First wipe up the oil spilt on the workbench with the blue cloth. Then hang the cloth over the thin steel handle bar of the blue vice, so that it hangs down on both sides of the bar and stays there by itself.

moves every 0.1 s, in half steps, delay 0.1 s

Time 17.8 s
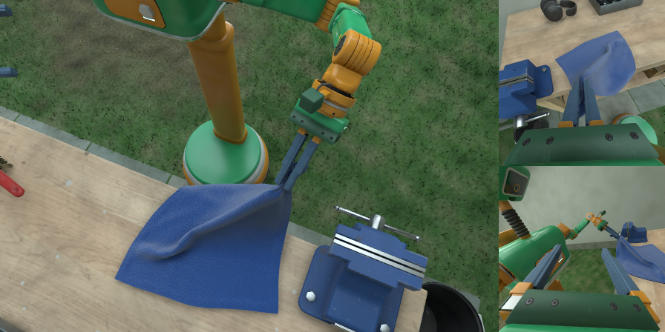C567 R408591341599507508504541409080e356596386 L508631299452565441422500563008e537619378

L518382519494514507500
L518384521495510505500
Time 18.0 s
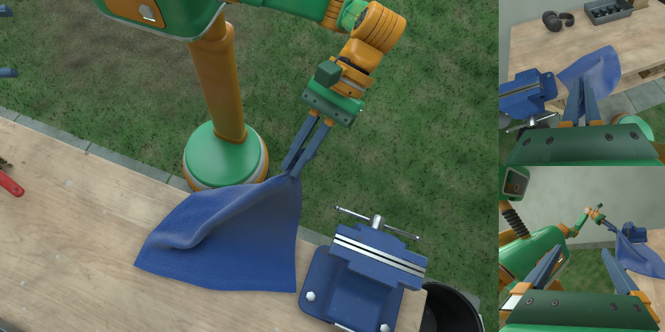C567 R408591341599507508504541409080e356596386 L510622300449563442424500565008e538617377

L518384521495506505500
L518384521495502505500
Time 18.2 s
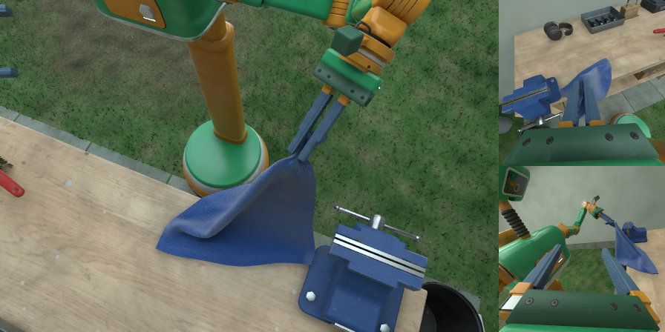C567 R408591341599507508504541409080e356596386 L513607302446562442427499568008e540610370

L516396520495502503500
L512458517
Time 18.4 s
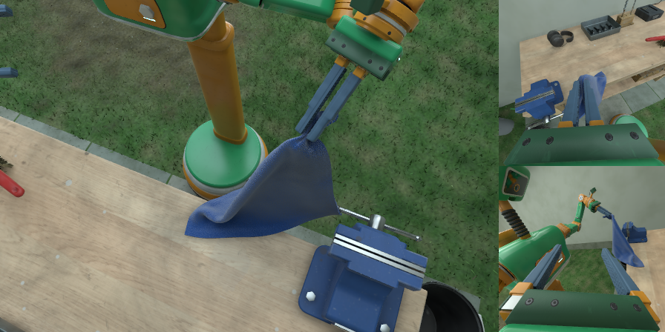C567 R408591341599507508504541409080e356596386 L515596304445560442427500568008e540604365

L510530511500500498500
L509582506503500497500
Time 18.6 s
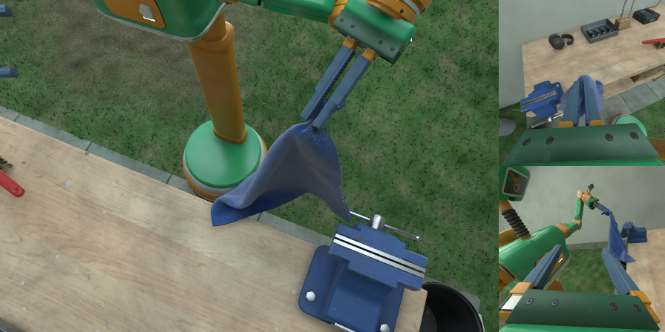C567 R408591341599507508504541409080e356596386 L516596305445560442427500568008e540604364

L507606504503500495500
L503616503505494495500e489558557
